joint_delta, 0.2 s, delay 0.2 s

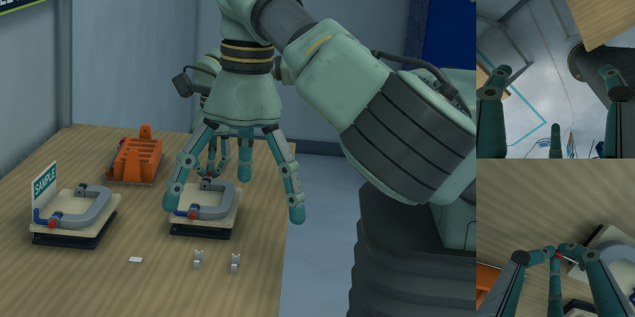R joints 88 60 -96 56 -116 100 54, 524 -561 59, 0 4 -100, -1 100 4, 8, tips 0 -9 146, 12 6 147, -12 6 147. L joints 127 58 -95 113 -111 136 -82, 380 300 326, 0 0 -100, 0 -100 0, 142, tips 0 82 147, 71 -41 147, -71 -41 147. Torso joints 365. Base. Camera 305 1169 647, 8 -95 -30, -99 -11 6

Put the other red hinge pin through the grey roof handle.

R501506500528494497518492t500501499i493498497m507499497 B500500500
